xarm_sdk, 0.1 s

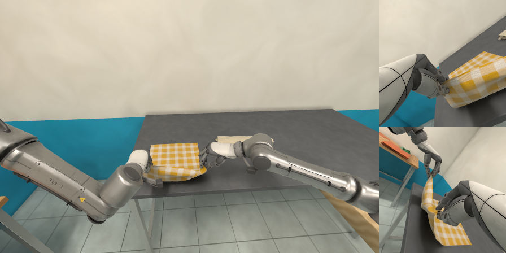R 589 -112 932, 17 40 -90, 35 83 43, 0, tips 18 47 133, 27 62 136, 6 60 135, -11 56 131. L 589 123 943, 42 0 -91, -91 0 -42, 0, tips 17 -44 135, 28 -54 136, 5 -55 136, -11 -51 131. Base. Head -5 32. Camera 145 -8 1411, 84 -7 -53, -9 -100 0
right.set_servo_cartesian([589.2, -112.5, 932.3, 154.3, 0.3, 157.1])
right.set_gripper_position(0)
right.move_thumb(18.0, 47.0, 133.2)
right.move_index(27.2, 62.0, 136.0)
right.move_middle(6.1, 60.4, 134.8)
right.move_ring(-11.2, 55.5, 131.3)
left.set_servo_cartesian([588.5, 123.2, 943.4, -154.9, 0.2, -89.7])
left.set_gripper_position(0)
left.move_thumb(17.5, -44.5, 135.0)
left.move_index(27.8, -54.1, 135.7)
left.move_middle(5.4, -55.5, 136.1)
left.move_ring(-10.9, -50.8, 131.3)
base.move(0.0, 0.0, 0.0)
head.move(-4.9, 32.1)

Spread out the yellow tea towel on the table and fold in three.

right.set_servo_cartesian([584.3, -112.5, 928.0, 154.8, 0.1, 158.1])
right.move_thumb(20.9, 70.4, 121.4)
right.move_index(22.4, 44.6, 128.6)
right.move_middle(6.1, 52.4, 131.8)
right.move_ring(-11.3, 55.1, 131.3)
left.set_servo_cartesian([582.5, 123.3, 938.9, -156.1, -0.1, -89.7])
left.move_thumb(21.1, -75.4, 120.4)
left.move_index(20.7, -37.7, 128.5)
left.move_middle(5.4, -46.0, 130.3)
left.move_ring(-10.9, -51.6, 131.2)
base.move(-0.3, 0.0, 0.0)
